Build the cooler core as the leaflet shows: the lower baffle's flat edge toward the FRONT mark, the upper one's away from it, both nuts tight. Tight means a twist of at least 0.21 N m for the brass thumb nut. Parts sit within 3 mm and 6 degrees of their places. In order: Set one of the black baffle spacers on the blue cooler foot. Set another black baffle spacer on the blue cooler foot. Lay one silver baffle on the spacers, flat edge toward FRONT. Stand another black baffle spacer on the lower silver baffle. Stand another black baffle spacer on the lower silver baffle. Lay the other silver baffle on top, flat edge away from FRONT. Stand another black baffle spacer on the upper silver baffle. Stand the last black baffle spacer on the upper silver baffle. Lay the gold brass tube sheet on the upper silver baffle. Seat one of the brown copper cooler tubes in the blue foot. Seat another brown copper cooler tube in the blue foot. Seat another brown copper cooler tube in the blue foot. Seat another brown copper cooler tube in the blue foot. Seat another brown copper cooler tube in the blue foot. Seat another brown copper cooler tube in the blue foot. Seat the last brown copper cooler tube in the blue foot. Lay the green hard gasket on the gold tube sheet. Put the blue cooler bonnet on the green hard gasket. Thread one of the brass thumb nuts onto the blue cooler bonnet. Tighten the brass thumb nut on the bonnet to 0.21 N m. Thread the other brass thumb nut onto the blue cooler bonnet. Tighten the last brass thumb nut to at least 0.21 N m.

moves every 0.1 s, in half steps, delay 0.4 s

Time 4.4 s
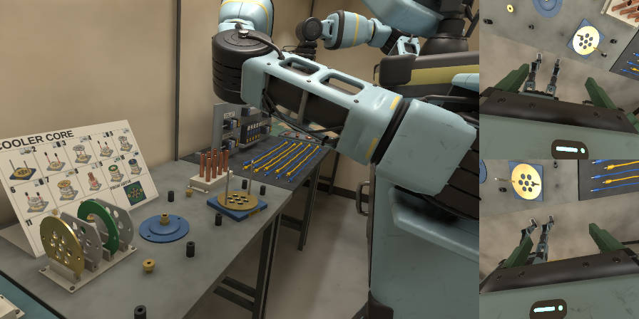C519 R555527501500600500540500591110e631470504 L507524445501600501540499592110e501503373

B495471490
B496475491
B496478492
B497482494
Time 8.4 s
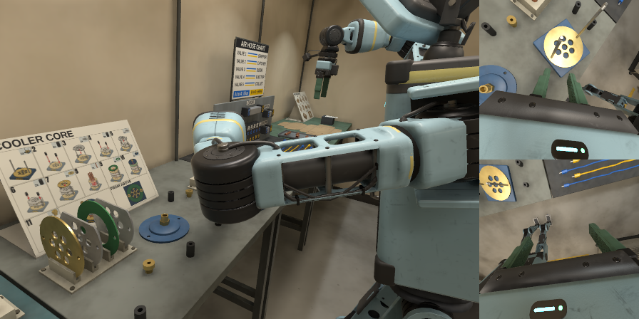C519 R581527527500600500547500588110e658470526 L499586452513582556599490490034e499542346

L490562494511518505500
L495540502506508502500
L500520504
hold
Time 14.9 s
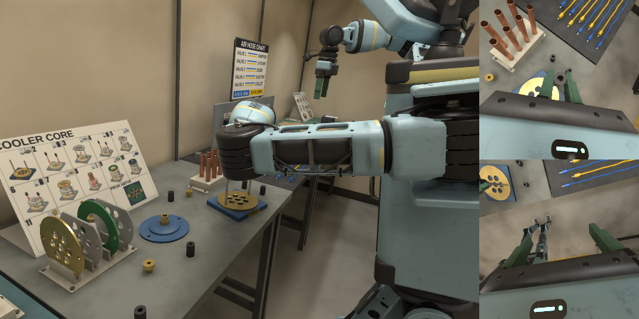C519 R581527527500600500547500588110e658470526 L520577496504574567600499495020e505541383

L499512502
L500514500
L500514500
L501516498500498500500
hold
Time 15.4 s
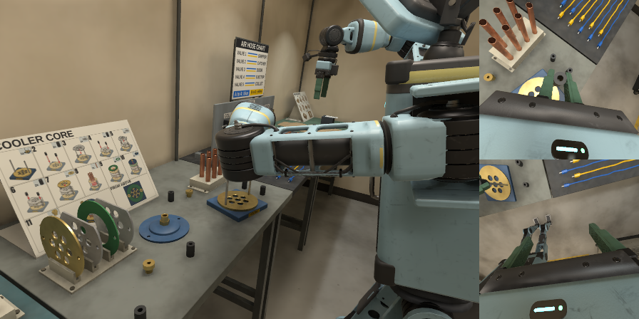C519 R581527527500600500547500588110e658470526 L520578496504574567600499495020e505542383

hold
hold
L501512498
L500508500
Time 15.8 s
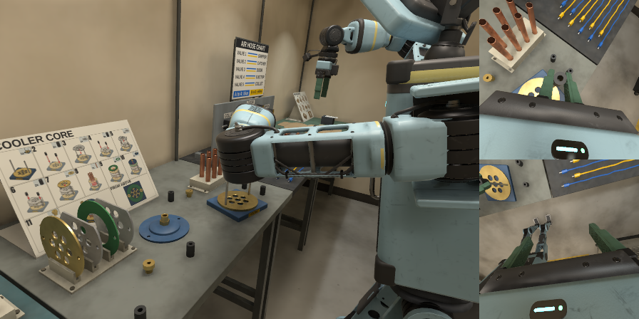C519 R581527527500600500547500588110e658470526 L520579496503573568600500495020e505543383

L500500500
L501494498
L500488500
L500488500
L500494500
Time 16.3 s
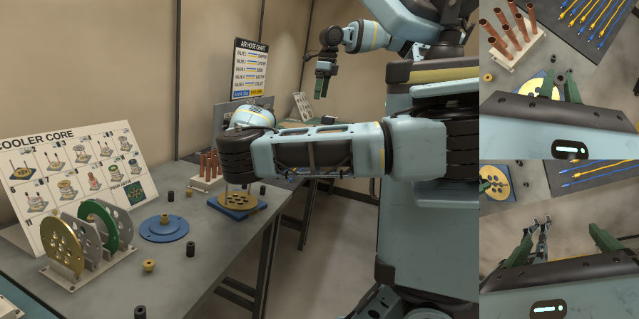C519 R581527527500600500547500588110e658470526 L520579496503574568600499496020e505543383

hold
hold
hold
L500504500
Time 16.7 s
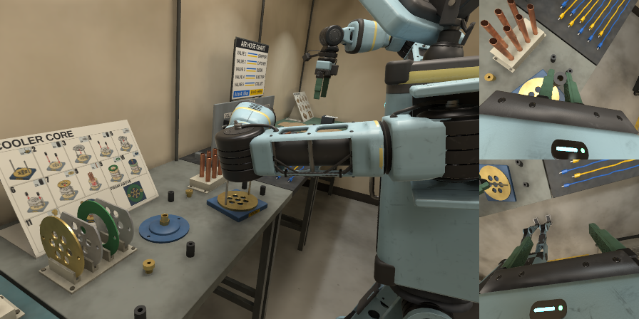C519 R581527527500600500547500588110e658470526 L520577496503574567600499496020e505542383

L500508500501502498500
L500512500
L498512499500500500500
L501514498
L501514498
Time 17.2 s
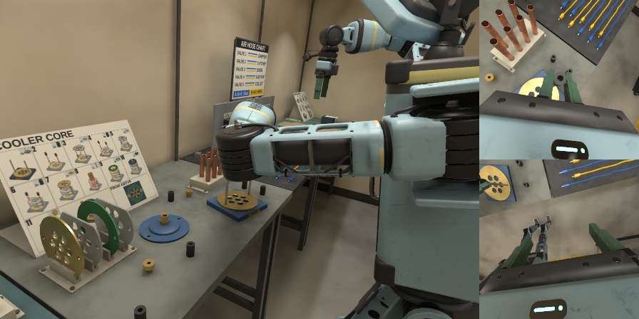C519 R581527527500600500547500588110e658470526 L520577496503574567600499496020e505542383

L501516498
hold
hold
hold
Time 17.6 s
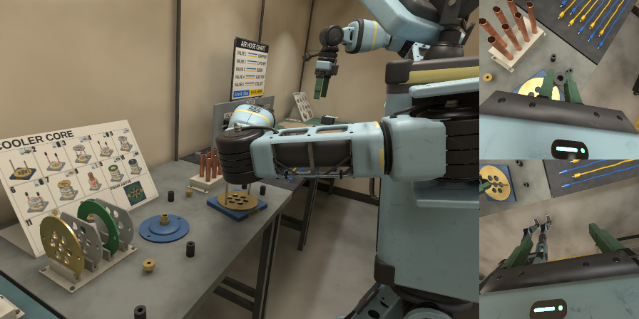C519 R581527527500600500547500588110e658470526 L520579496504574568600499495020e505543383

L500512500
L500508500e498492504
L500502500
L503494499
L503490499
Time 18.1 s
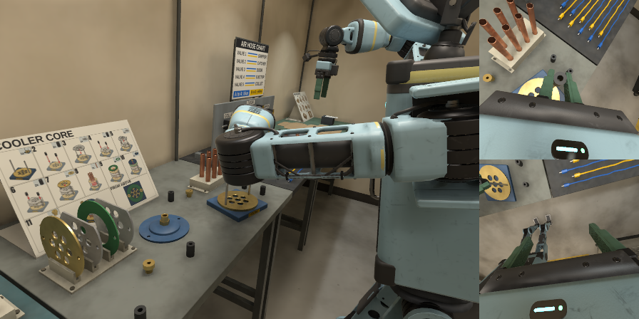C519 R581527527500600500547500588110e658470526 L520579496504573568600499495020e505544382

L500488500
hold
hold
L500500500
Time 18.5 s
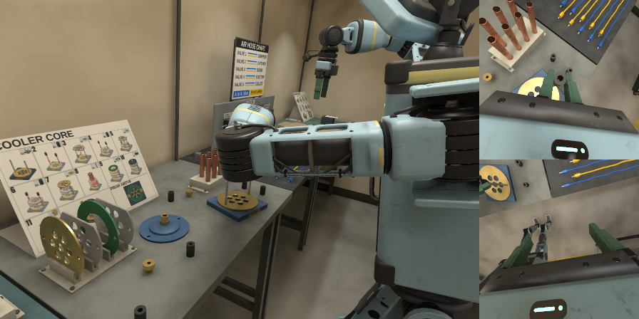C519 R581527527500600500547500588110e658470526 L520578496504574567600499495020e505542383

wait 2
L501502498
L501504498
L501510498
L501512498
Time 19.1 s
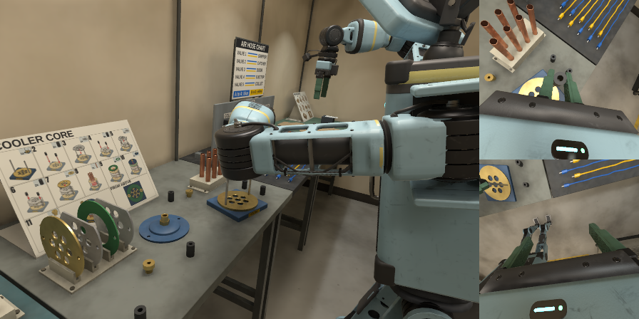C519 R581527527500600500547500588110e658470526 L520577496504574567600499495020e505541383

L500514500
L500514500
L500510500
L500504500
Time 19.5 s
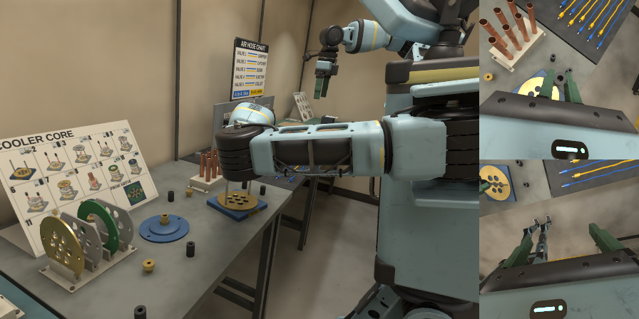C519 R581527527500600500547500588110e658470526 L520578495504574567600499495020e505542383

hold
hold
L500518500
L500538500
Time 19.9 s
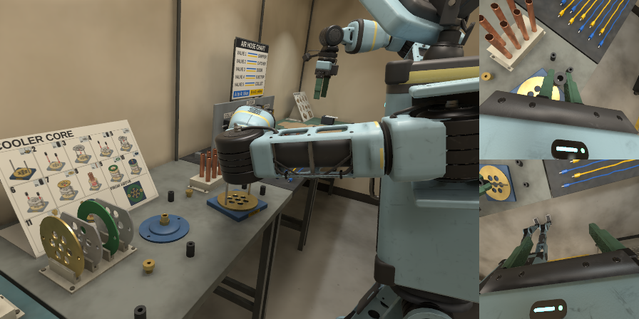C519 R581527527500600500547500588110e658470526 L520580495504574567600499495020e505543382

L500560500
L500574500
L502584501
L500582500e514536502
L500582500e516534502
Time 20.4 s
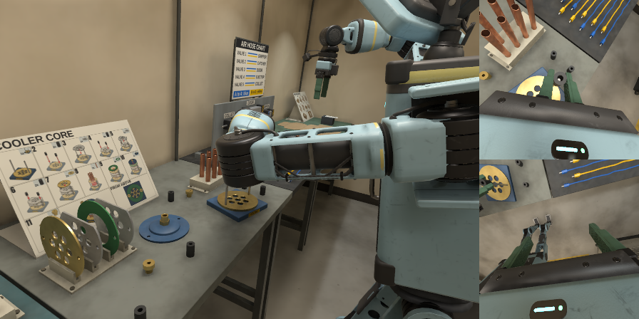C519 R581527527500600500547500588110e658470526 L520585495504574567600499495020e506545382

L500578500e518534503
L500552500
L500528500
L500510500
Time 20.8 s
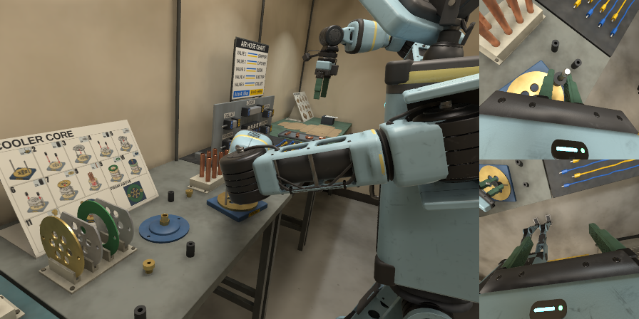C519 R581527527500600500547500588110e658470526 L520601496504574567600499495020e509554382

hold
hold
L500500500500500500514
hold
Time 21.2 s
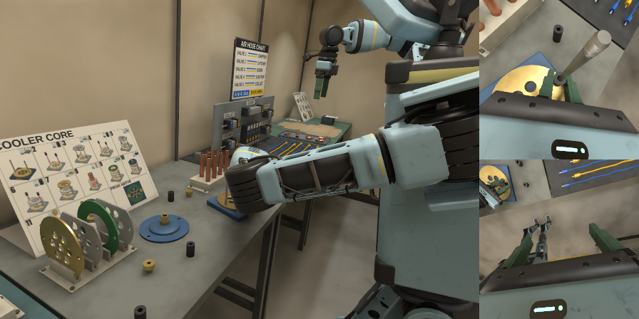C519 R581527527500600500547500588110e658470526 L520613496504574567600499495020e512559383

hold
hold
L499498497
L498488488
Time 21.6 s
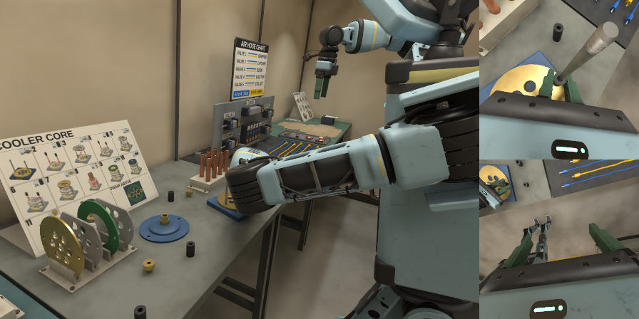C519 R581527527500600500547500588110e658470526 L520614496504574567600499495027e512559383

L498474478
L496454457500498500500
L490438440500496500500
L480432427500492500500
L472434421500486500500
